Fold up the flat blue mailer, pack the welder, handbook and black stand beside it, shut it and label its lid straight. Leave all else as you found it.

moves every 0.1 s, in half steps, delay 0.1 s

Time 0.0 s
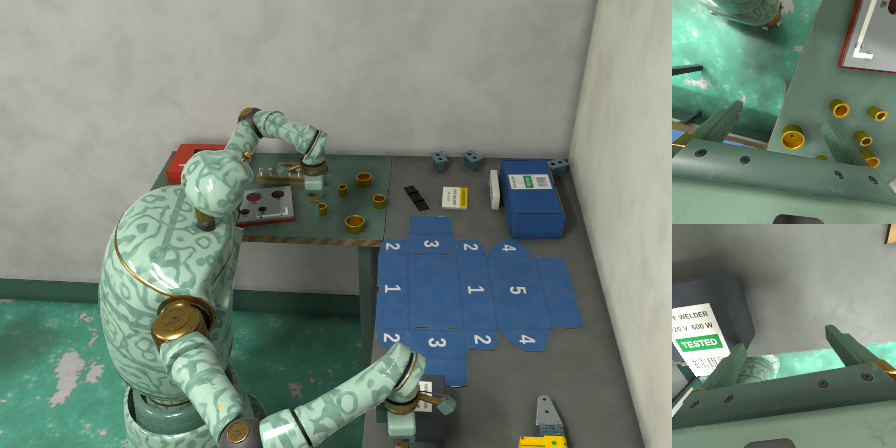C537 R517772447500600501499501400110e450733421 L471767630500600499501501600110e425727685

hold
R497494500 L497496500
R497484500e496486502 L497486500e498492499
R497472500e495472503 L497472500e498480499
R497460500500500497500e495462506 L497462500500500497500e497470497
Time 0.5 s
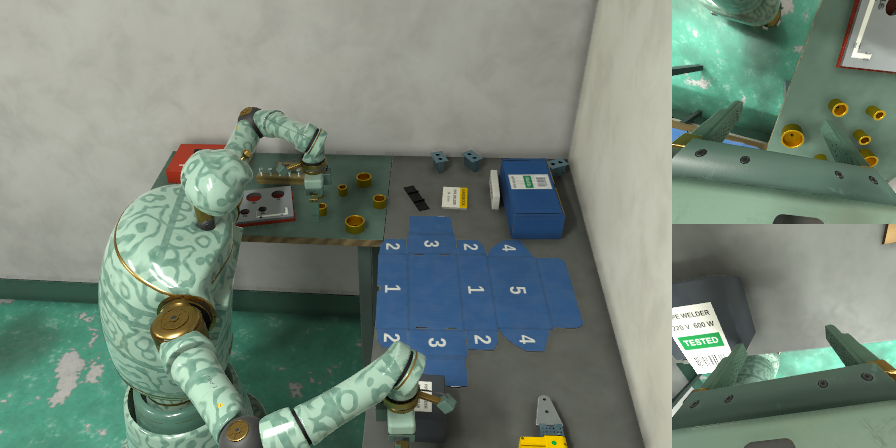C537 R517769447501600501499501400110e450730421 L470764630500600499500501600110e425725684

R497452500e494458508 L497454500e497464497
R497444500e494450510 L497446500e497456497
R497448500e495448512 L497448500e495452496
R500452500e495450512 L498452499e495452496
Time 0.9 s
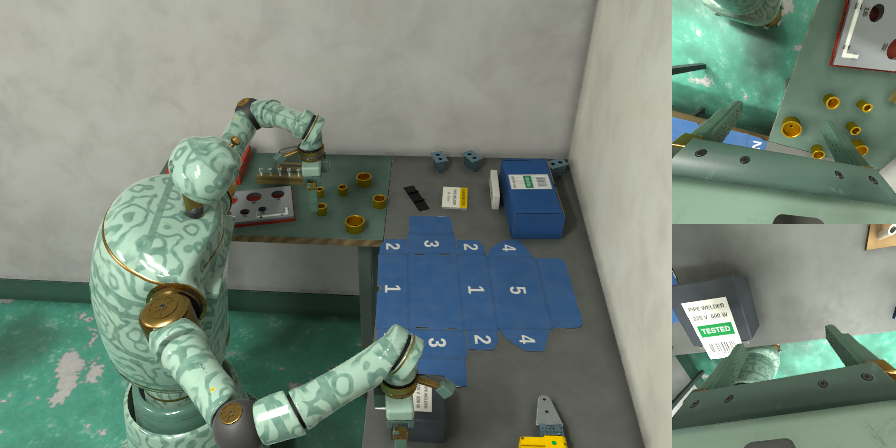C537 R516757447501600501499501400110e449720423 L470753630501600499500501600110e424717684

R500456500e495452512 L500456500e495452496
R500452500e495450512 L499454502e495452496
R498452499e494448510 L497452500e495450496
R497456500e494452510 L497456500e495454496
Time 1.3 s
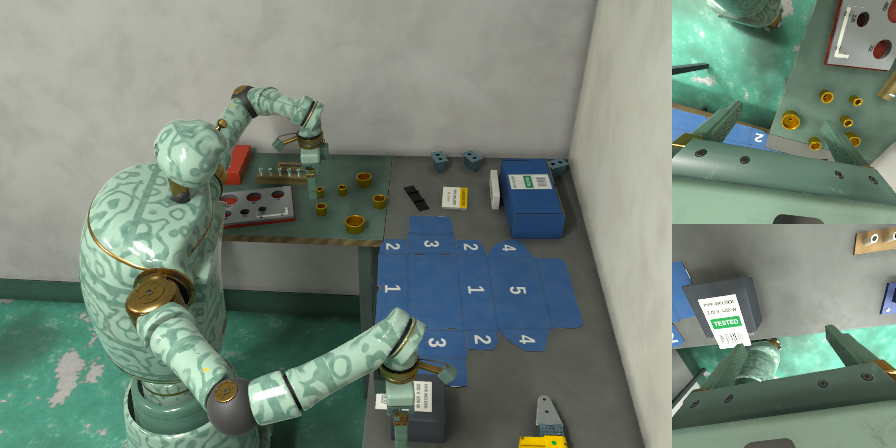C537 R516747447501600500499500400110e448709426 L470743630501600499501501600110e423706683

R500456500e495454512 L500456500e495454496
R500454500e495452512 L500454500e495452496
R500452500e497450513 L500450500e497450495
R498452499e497452513 L499452502e497452495
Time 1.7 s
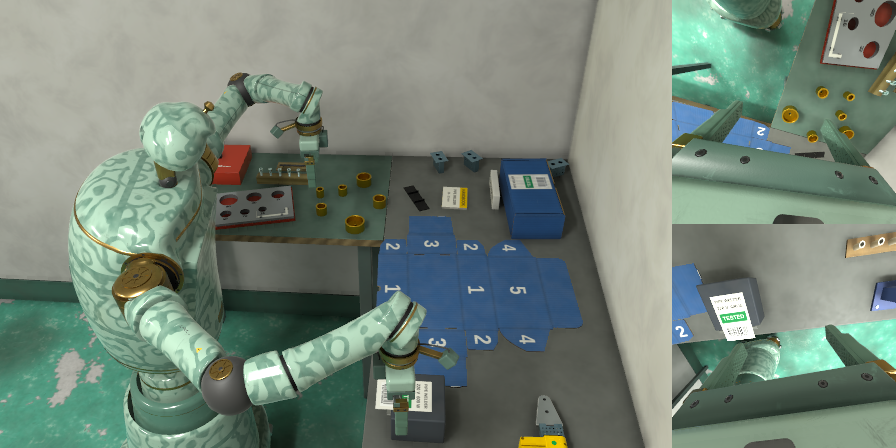C537 R516739447501600500499500400110e447699428 L470735630501600499500501600110e422697682

R500454500e497452513 L500454500e497452495
R500454500500500500500e497450513 L500454500500500500500e497450495
R500456500e498452514 L500456500e497452495
R500458500e498454514 L500456500e497452495
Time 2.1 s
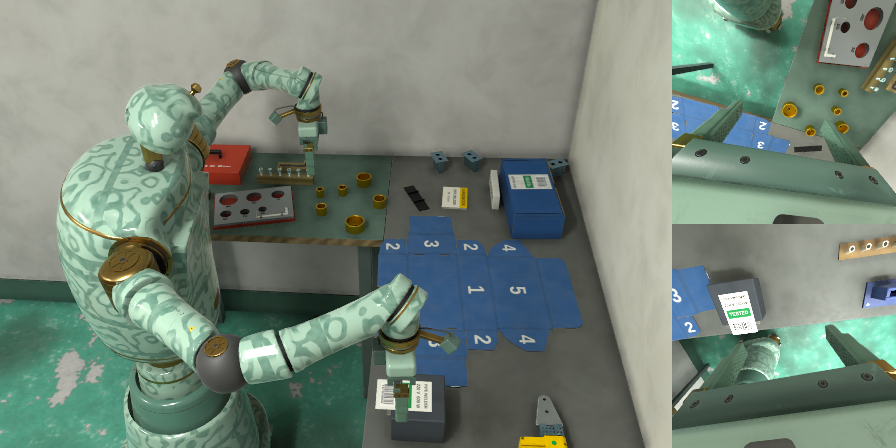C537 R517729447501600501499501400110e446689431 L470724630500600499500501600110e421686681

R500464500500500500500e498458512 L500462500e497456495
R500474500e499468510 L500474500502500501500e498466496
R500486500 L500486500
hold
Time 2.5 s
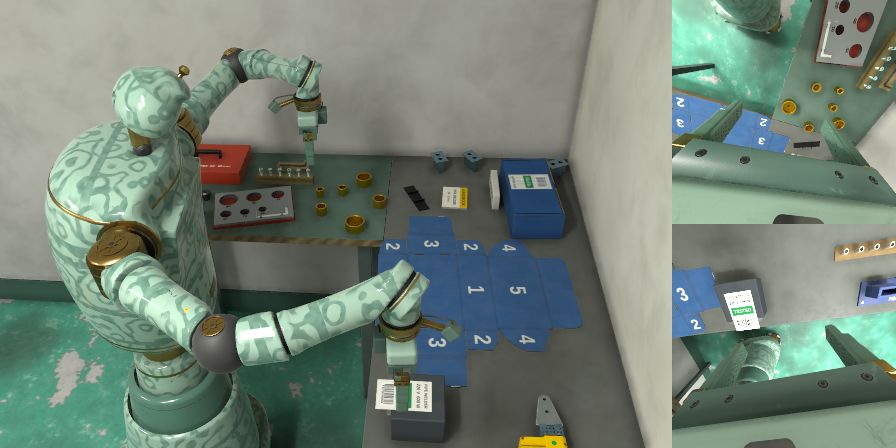C537 R517724447501600501499501400110e446682433 L470719630500600500500500600110e421679680

hold
R500496500500500500500
hold
hold
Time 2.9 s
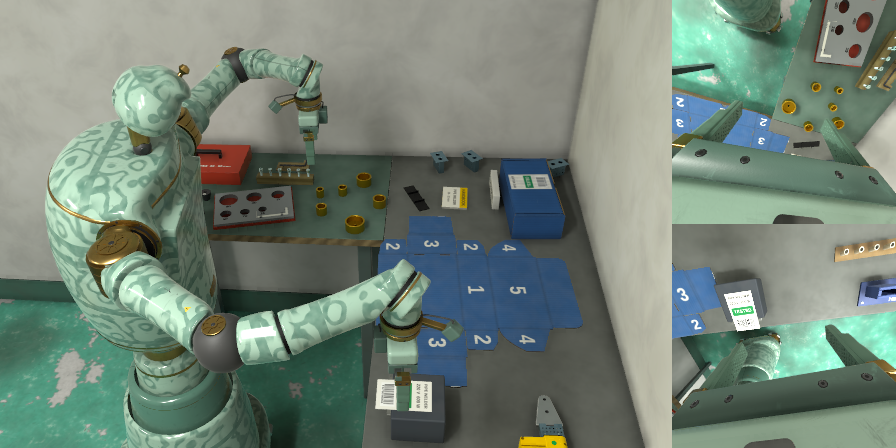C537 R517724447501600501499501400110e446683433 L470719630500600500500500600110e421680680

hold
B502500500
B505500501
B508501501
B511501501
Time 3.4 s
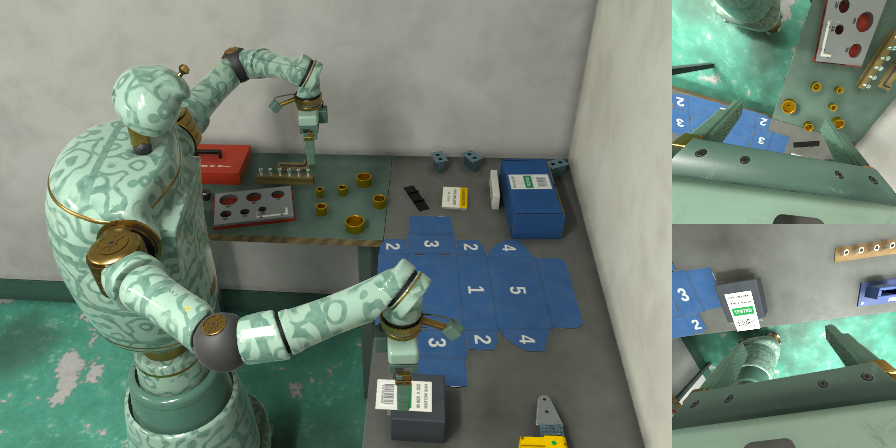C537 R519724447501600501499501400110e448683433 L472719630500600500500500600110e423680681

B514501501
B516501502
B518502502
B520502502
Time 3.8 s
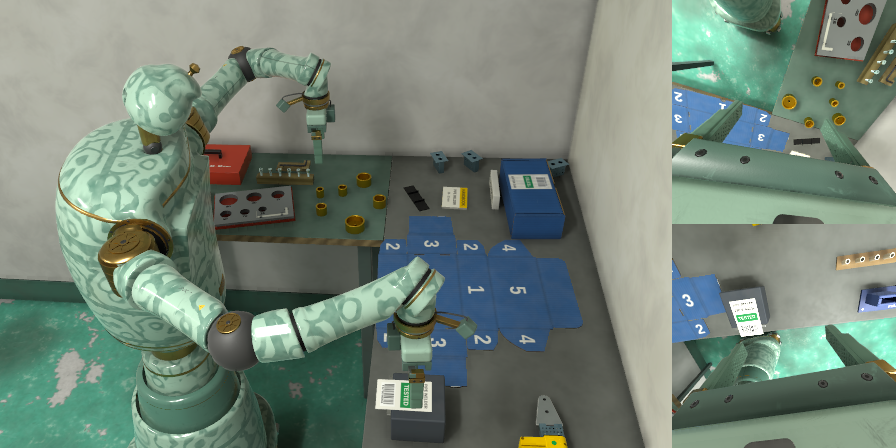C537 R525724448501600501499501400110e455683434 L477719631500600500500500600110e429680681

B523502502
B525502502
B525502502
B526502503
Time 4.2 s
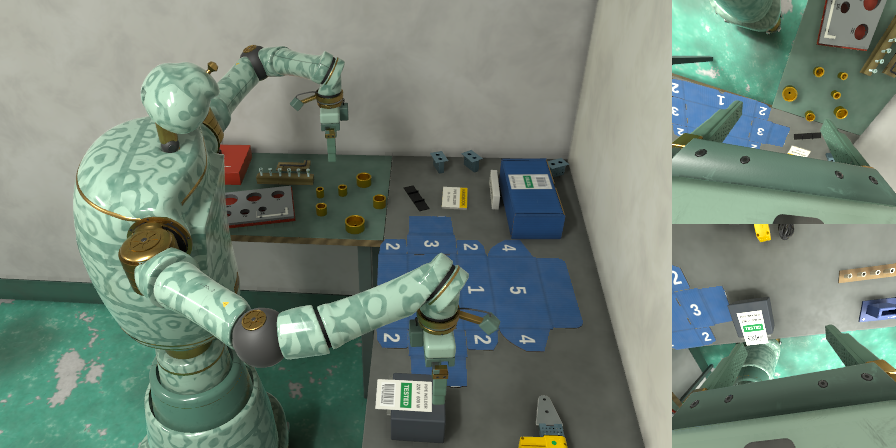C537 R535724450501600501500501400110e466683436 L487719632500600500499500600110e438680682

B527502503
B528503503
B528503502
B528502502
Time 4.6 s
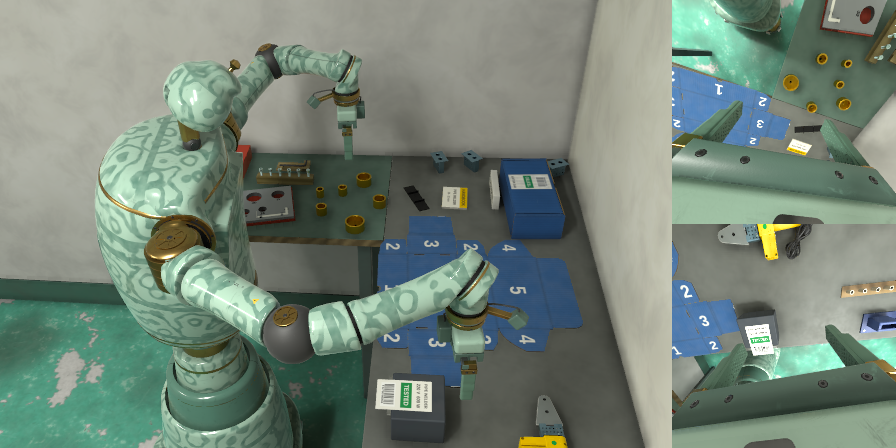C537 R547724452501600501501501400110e478683437 L497719634500600500498500600110e448680684

B527502503
B526502503
B525502503
B524502502
